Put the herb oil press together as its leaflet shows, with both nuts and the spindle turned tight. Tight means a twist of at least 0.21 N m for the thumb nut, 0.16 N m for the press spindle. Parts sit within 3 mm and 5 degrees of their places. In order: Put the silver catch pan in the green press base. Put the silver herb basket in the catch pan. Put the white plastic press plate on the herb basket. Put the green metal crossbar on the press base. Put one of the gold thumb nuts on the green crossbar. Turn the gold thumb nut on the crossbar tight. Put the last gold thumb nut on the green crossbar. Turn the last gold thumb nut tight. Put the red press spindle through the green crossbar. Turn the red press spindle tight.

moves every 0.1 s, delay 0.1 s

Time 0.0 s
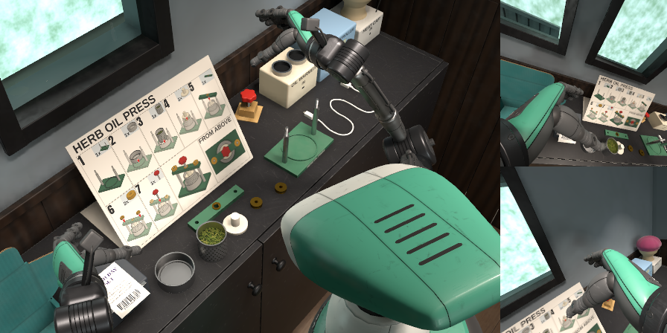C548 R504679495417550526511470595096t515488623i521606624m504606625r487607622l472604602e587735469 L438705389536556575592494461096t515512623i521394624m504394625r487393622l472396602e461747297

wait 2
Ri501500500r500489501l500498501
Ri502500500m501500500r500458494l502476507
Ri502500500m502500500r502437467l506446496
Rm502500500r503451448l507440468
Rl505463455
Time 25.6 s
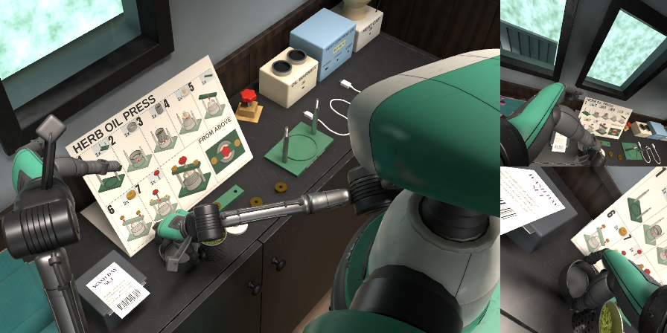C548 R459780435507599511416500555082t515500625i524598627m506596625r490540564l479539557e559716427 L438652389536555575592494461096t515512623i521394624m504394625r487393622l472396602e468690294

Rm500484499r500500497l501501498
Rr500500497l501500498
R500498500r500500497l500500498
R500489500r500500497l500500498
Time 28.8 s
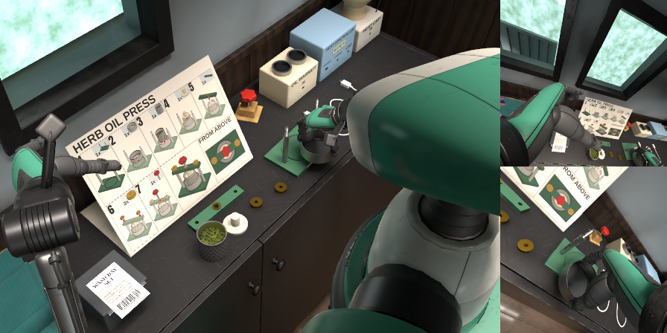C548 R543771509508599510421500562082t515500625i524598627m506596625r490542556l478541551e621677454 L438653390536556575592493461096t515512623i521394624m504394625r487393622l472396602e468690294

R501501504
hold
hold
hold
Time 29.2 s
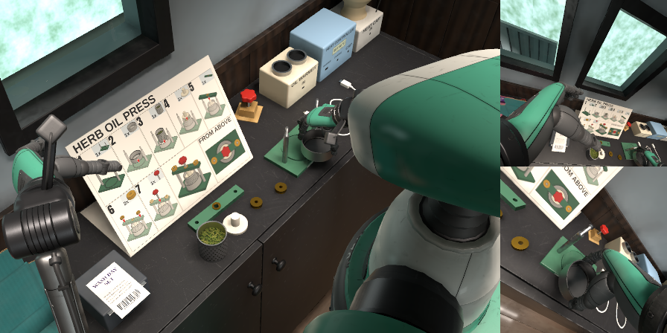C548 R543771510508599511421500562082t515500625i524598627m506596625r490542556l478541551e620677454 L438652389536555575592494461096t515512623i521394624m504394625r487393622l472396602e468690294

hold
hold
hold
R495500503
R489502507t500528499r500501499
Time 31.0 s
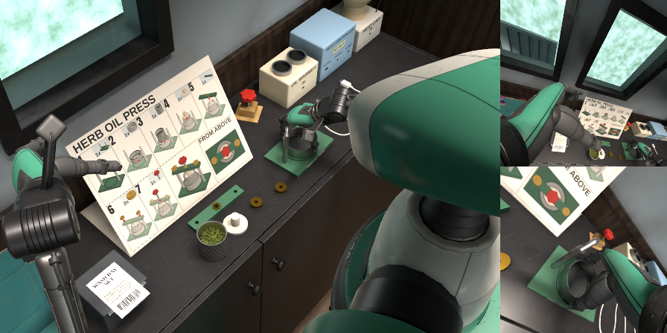C548 R532777517508599510422500562082t514500625i524598627m506596625r490543556l478541551e608686457 L438652389536555575592494461096t515512623i521394624m504394625r487393622l472396602e468690294

R500501500500501500500t501514501i500494501m500492500
Rt501500500i500499500m500499500
Rt500499500i500501500m500501500
Rt500499500i500502500m500502500
R501500500t500499500i500502499m500502500
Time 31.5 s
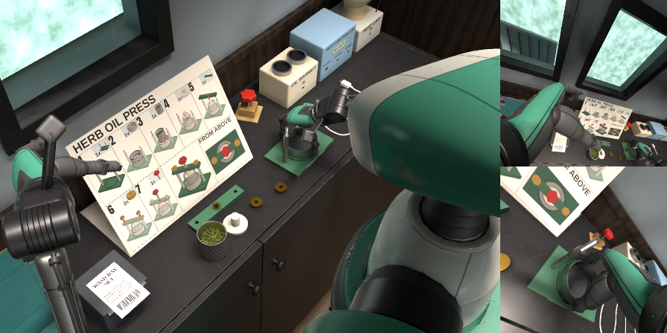C548 R532777517508599510422500563087t513497624i524601626m506598625r490543556l478541551e608687457 L438652389536555575592494461096t515512623i521394624m504394625r487393622l472396602e468690294

R501498500t500499501m500503500
R501489500t501492499i500502499m500508500r500499504l500499502
R500479500t502491498i500505499l500498505
R500472500t502493498i500507498r500498507
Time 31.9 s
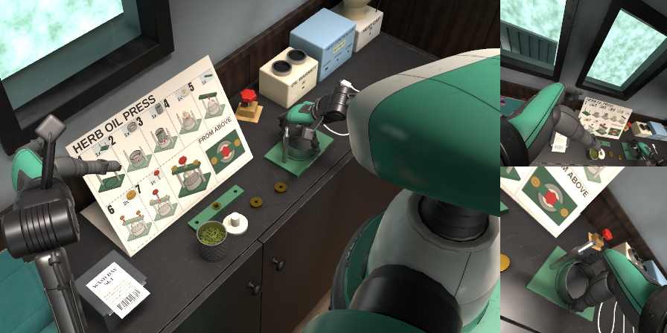C548 R532773518508599510422500563096t514490624i524601626m506605625r490542559l478540554e609684458 L438653389536555575592493461096t515512623i521394624m504394625r487393622l472396602e468690294

R500470500t501497499i500505498
R500470500r500501503l501500502
R500470501t500501500r500500502
R500470501r500500502l500500502
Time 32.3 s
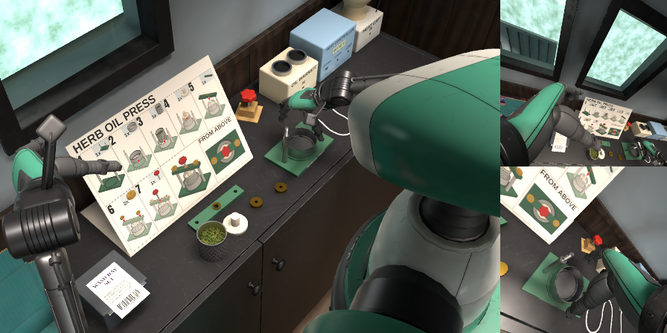C548 R532761518508599510422500563096t515487623i524606624m506606625r490541564l479539557e612673461 L438652389536555575592494461096t515512623i521394624m504394625r487393622l472396602e468690294

R500470500r500499502l500500502
R500471499
R499472498
R497476494499501501500
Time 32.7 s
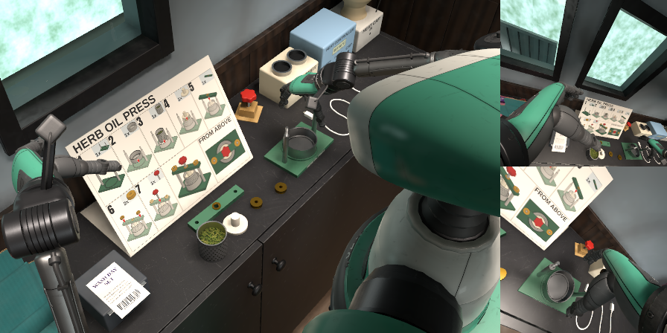C548 R532749517508599510422500563096t515488623i524606624m506606625r490540566l478539559e616667461 L438652389536555575592494461096t515512623i521394624m504394625r487393622l472396602e468690294

R492482486497503504500t500508502i500493502m500497500e509505493
R485494473494505508500i500492502m500495500l500500501
R478505462492508511500i500493501m500495500
R474512455491509513500m500495500
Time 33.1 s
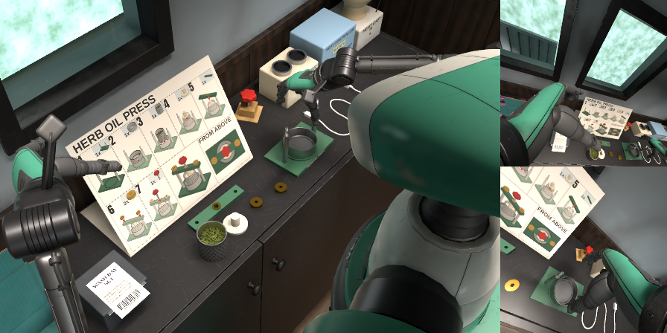C548 R526746507498600503427497568090t515495625i524598626m506602625r490540566l478539560e619671458 L438652389536555575592494461096t515512623i521394624m504394625r487393622l472396602e468690294

R472513453490510515500i500501500m500499500
R473514452490510515500t500508501i500498500m500497500r500500499l501500499
R473514452490510515500t500501500i500499500r500500501l501500500e500540475
R473514452490510514500t500505500i500497500m500496500r499500500l500500499
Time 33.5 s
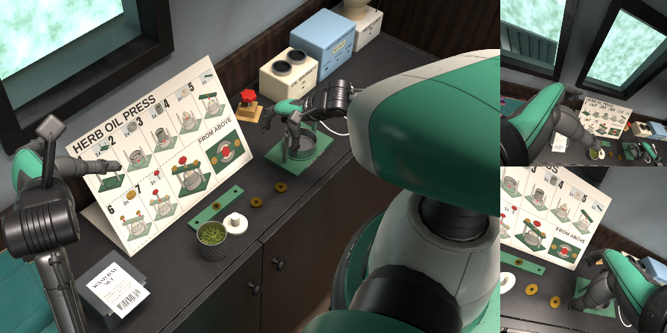C548 R514751487478597491439493579082t515500625i524596626m506598625r490540565l479539559e620686449 L438652389536555575592494461096t515512623i521394624m504394625r487393622l472396602e468690294

R472514452490510514500t500496499i500501500m500499500r500500501l500499500
R472515451490509515500
R472514451490509515500
R473514451490510514500
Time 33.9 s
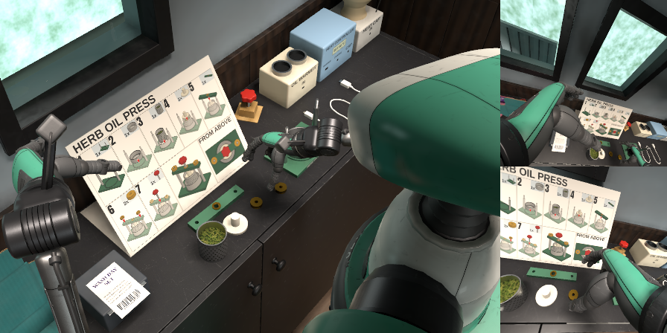C548 R502757467457588482451494587086t515497624i524597626m506597625r490540566l479538559e617704433 L438653389536556575592494461096t515512623i521394624m504394625r487393622l472396602e468690294

R473513451490510514500l500501500
R475513453490509514500
R477512458491508512500e484520449
R483509470494506509500e487513462
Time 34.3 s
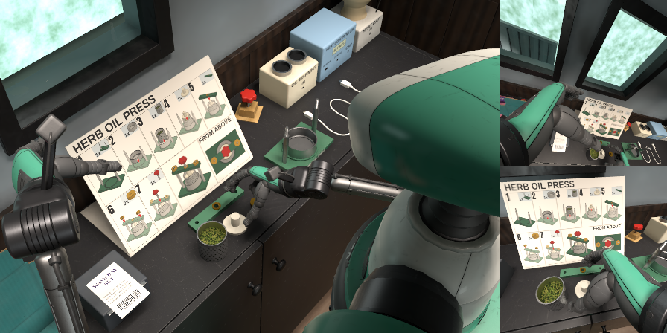C548 R491761448438575478464498593086t515496624i524597626m506597625r490540566l479539559e610716410 L438652389536555575592494461096t515512623i521394624m504394625r487393622l472396602e468690294

R490506482496504506500e491507476
R495504491498502503500e496503487
R498502495499501501500
hold
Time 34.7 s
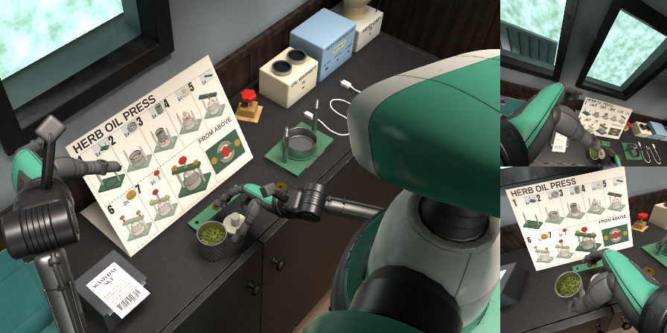C548 R487763443433571478468500595086t515496624i524597626m506597625r490540566l479539559e607718403 L438652389536555575592494461096t515512623i521394624m504394625r487393622l472396602e468690294

hold
hold
R493506496e495502502
R487512493e490504505
R483516492e486505506
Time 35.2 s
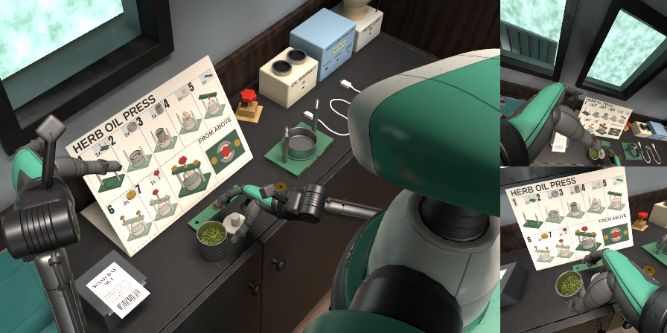C548 R486765442433571478468500595086t515496624i524597626m506597625r490540566l479539559e605719403 L438652389536555575592494461096t515512623i521394624m504394625r487393622l472396602e468690294

R484517494t500503500i500499500m500497500e486505506
R487514495t500509500i500493500m500492500e488504505
R491510496t500512500i500489500m500488500e491503504
R494505498500500501500t500511500i500490500m500489500e495501505
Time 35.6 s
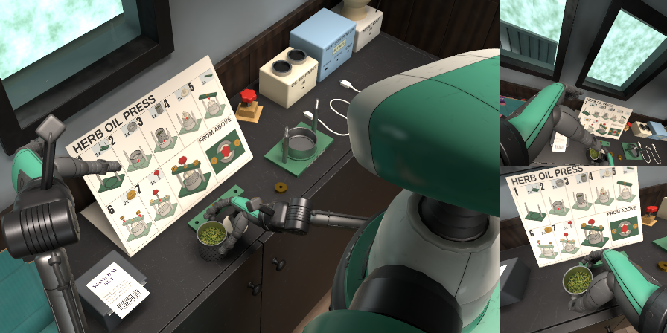C548 R480771440433571478468500595075t515502624i524592626m506591625r490540566l479539559e600721405 L438653389536555575592494461096t515512623i521394624m504394625r487393622l472396602e468690294

R497503499t500504500i500497500m500495500
Rt499500500i500502500m501500500
Rt500510500i500497500m500496500r500500499l500500499
Rt501521499i499491500m500491499r500500497l500500497
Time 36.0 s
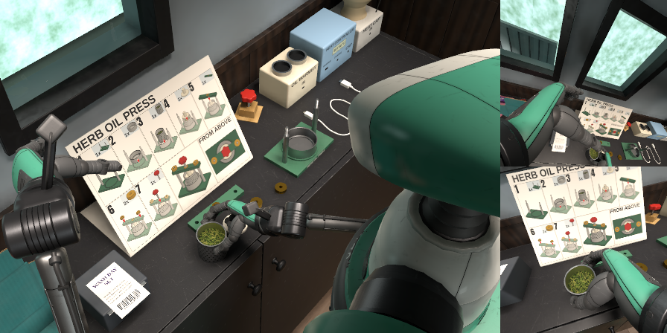C548 R479772439433570477468500595066t515506624i524588626m507586625r490540566l479539559e600721406 L438652389536555575592494461096t515512623i521394624m504394625r487393622l472396602e468690294

Rt502528496i499487499m499487497l501500497
Rr500500497
Rt501527496i499487499m500486498r500500497l501501498
R501498500m500486498l500500498
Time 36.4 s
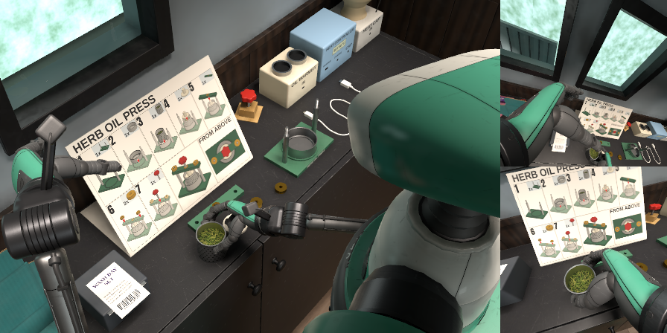C548 R479772439433570477468500595061t516509624i524586626m506585625r490540562l479540556e600721406 L438652389536555575592494461096t515512623i521394624m504394625r487393622l472396602e468690294

R502490500r500500497l500500498
R505481501500502500500l500500498
R515473502500505500500r500500497l500501498
R527469502500509500500e524492485
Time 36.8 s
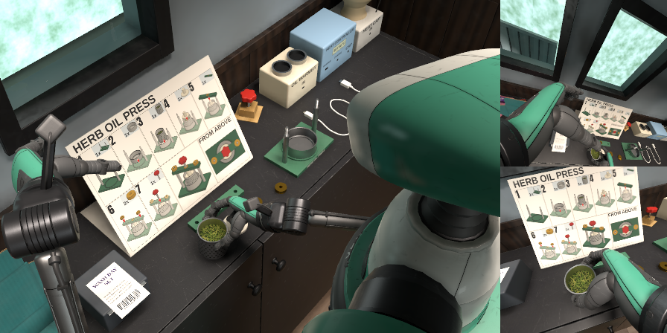C548 R481766440432571480471500596061t514509624i524586626m506586625r491540559l479540553e603720405 L438653390536555575592493461096t515512623i521394624m504394625r487393622l472396602e468690294

R536466502500512500500e531488486
R539465504500514500500t503526496i499488499r499501498l500501498e532485485
R541468509500515500500e531483490
R541472516500516500500e527484489
